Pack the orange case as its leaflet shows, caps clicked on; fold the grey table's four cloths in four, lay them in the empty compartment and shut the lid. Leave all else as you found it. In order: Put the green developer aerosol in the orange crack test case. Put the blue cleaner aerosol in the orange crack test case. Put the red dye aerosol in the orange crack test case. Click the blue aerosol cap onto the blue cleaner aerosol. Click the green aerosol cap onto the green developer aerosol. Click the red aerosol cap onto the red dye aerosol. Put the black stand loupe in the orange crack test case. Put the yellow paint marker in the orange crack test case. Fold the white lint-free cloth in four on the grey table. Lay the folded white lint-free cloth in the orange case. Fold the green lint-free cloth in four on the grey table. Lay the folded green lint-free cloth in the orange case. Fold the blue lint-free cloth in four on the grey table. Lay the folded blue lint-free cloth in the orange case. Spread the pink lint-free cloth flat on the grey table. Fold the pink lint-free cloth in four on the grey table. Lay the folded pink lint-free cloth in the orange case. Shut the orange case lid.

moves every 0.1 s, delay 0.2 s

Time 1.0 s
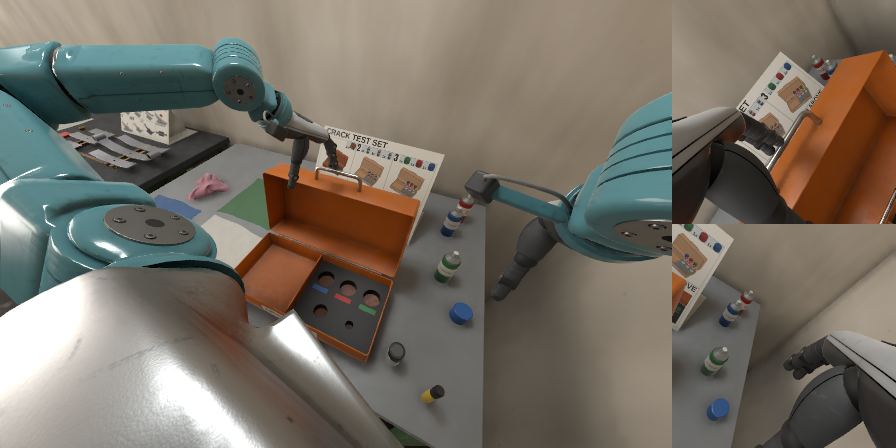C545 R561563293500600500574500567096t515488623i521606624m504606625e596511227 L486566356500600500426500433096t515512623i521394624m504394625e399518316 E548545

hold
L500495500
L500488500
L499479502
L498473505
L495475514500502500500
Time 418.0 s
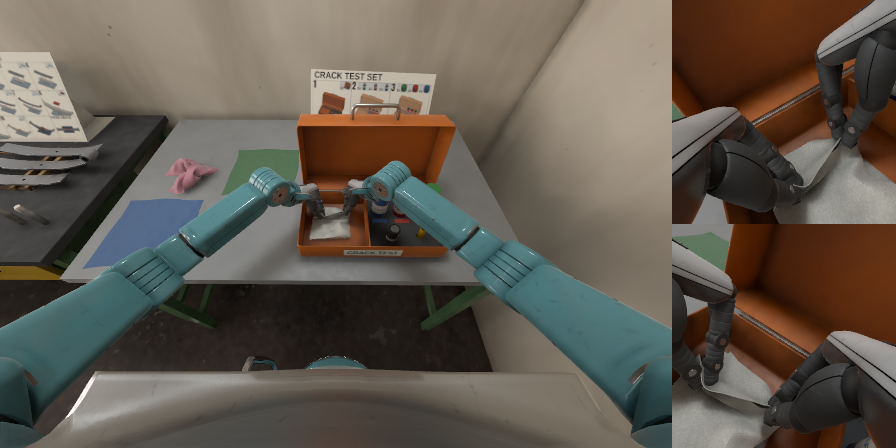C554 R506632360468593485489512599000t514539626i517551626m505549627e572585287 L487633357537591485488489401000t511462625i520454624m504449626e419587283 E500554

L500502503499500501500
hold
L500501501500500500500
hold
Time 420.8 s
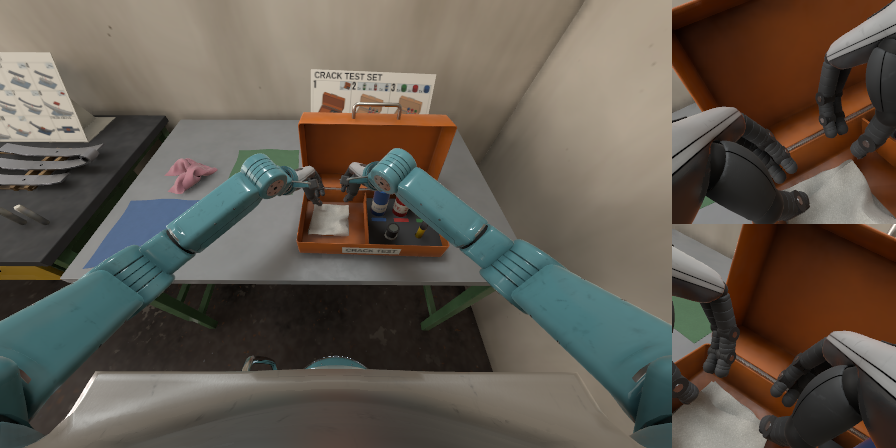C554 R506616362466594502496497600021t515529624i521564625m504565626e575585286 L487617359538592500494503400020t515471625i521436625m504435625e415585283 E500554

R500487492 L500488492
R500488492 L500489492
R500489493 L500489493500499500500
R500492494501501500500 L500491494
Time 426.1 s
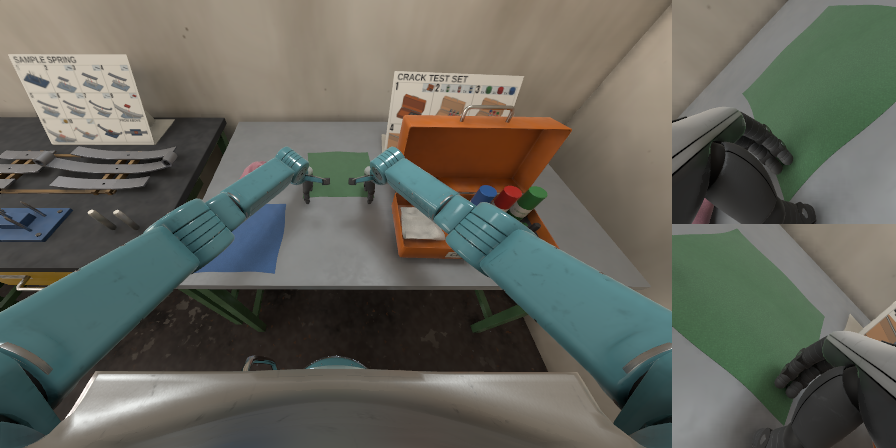C554 R526639382500600495500505600045t515516624i521577625m504577625e559574297 L475639382500600495500495400045t515483625i521424625m504423625e442573297 E500554

R500501495 L499501495
R500501489 L499501489
R500501483 L499501483
R499501478 L499501478
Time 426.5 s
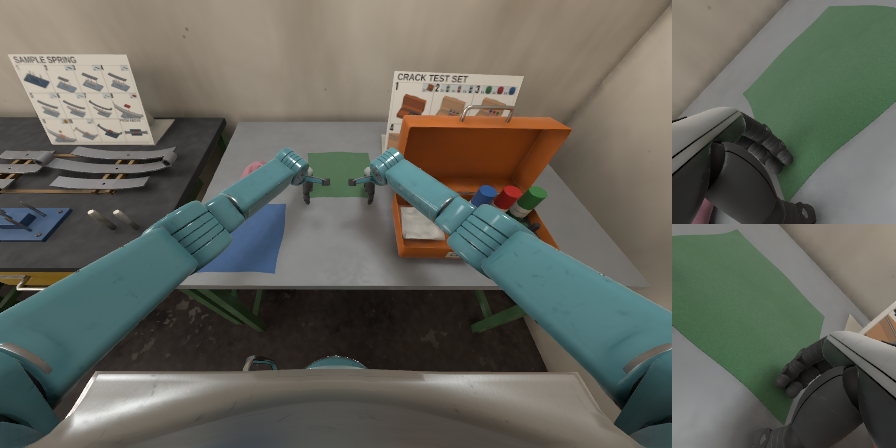C554 R526639381500600495500505600045t515516624i521577625m504577625e559574296 L475639381500600495500495400045t515483625i521423625m504423625e441573296 E500554

R499501474e523512488 L499501474e474514488
R499501472 L498501472e474512488
R499501472 L498501472
R498501472 L498501472
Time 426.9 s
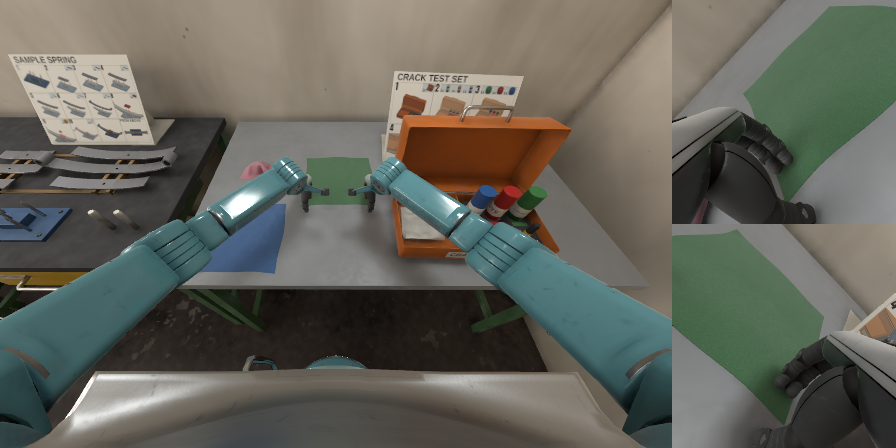C554 R526639372500600495500505600045t515516624i521577625m504577625e568580292 L474639372500600495500495400045t515483625i521423625m504423625e432580292 E500554

R498501472 L499501472
R498501472 L499501472
R499501472 L499501472
R499501472 L498501473
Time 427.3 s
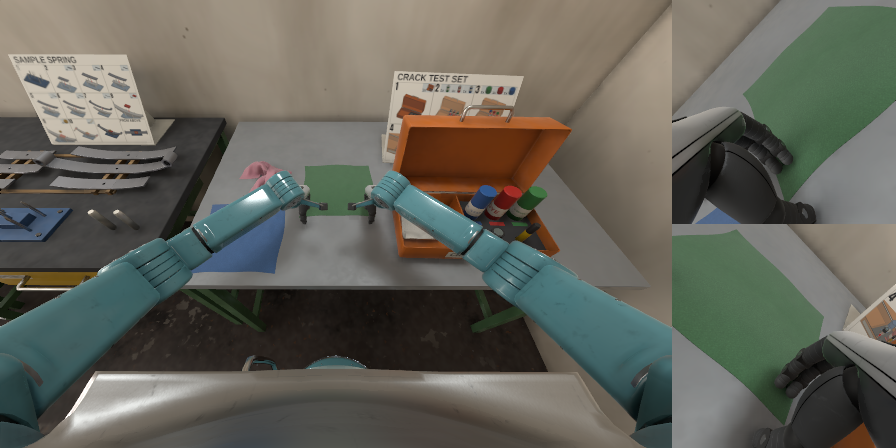C554 R525639360500600495500505600045t515516624i521577625m504577625e576585286 L474639360500600495500495400045t515483625i521423625m504423625e423585286 E500554

R499501472 L498501473
R499501472 L499501473
R498501472e511504490 L499501472m501499501e487504489
R499501473 L498501472
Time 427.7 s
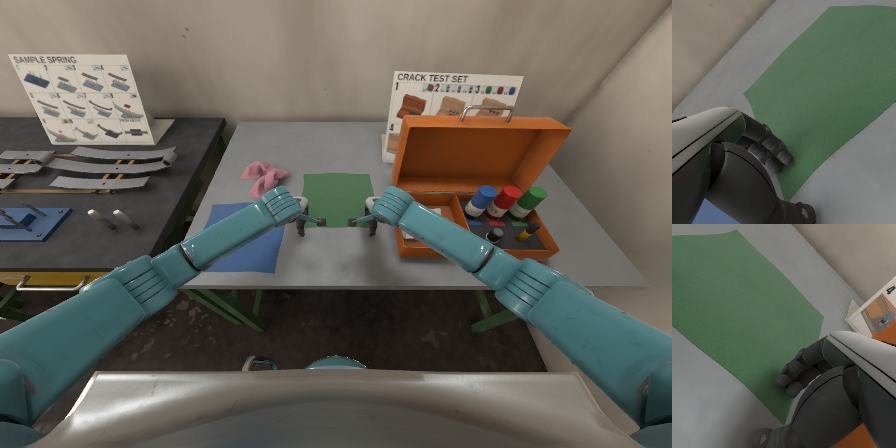C554 R525639348500600495500505600045t515516624i521577625m504577625e581589280 L473639348500600495500495400045t515483625i521423625m504423625e416588280 E500554

R498501473 L498501472
R499501472 L499501472
R499501472 L499502473m499500500
R499501473i499500500 L499502473
